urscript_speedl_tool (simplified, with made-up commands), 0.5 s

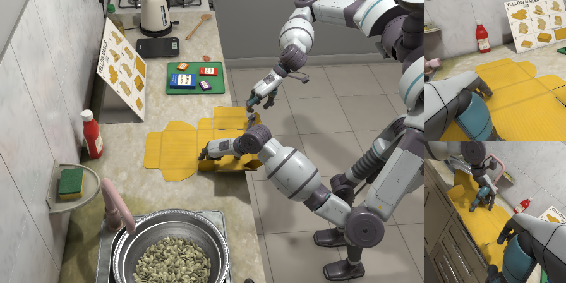R 206 1136 1317, -18 98 -1, -84 -16 -52, 32, tips 24 22 137, 24 95 139, 9 54 93. L 43 1195 1102, -1 93 37, 100 0 4, 85, tips 21 14 151, 21 -128 153, 9 -54 92. Base. Camera 2112, 1 71 70, 100 -1 0

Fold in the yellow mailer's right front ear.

right: speedl(in_tool([0.003, 0.002, 0.071, 0.00, 0.00, 0.00]), a=5)
right: rq_move(186)
right: set_thumb([0.000, 0.000, 0.000])
right: set_index([0.000, 0.000, 0.000])
right: set_middle([0.000, 0.000, 0.000])
left: speedl(in_tool([0.000, 0.000, 0.000, 0.00, 0.00, 0.00]), a=5)
left: rq_move(104)
left: set_thumb([0.000, 0.000, 0.000])
left: set_index([0.002, -0.002, 0.000])
left: set_middle([0.000, 0.000, 0.000])
set_base([0.000, 0.000, 0.000])
